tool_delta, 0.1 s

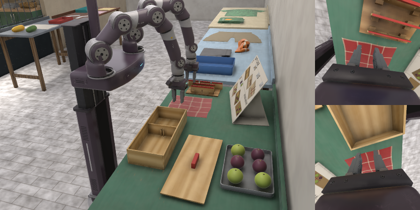R 86 686 1392, 0 100 0, -90 0 43, 36. L 188 697 1697, 0 100 0, 95 0 -31, 36. Base. Camera 809, -2 46 89, 100 4 0

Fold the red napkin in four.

R460500504500499488500 L500500500500500500500 B500500500
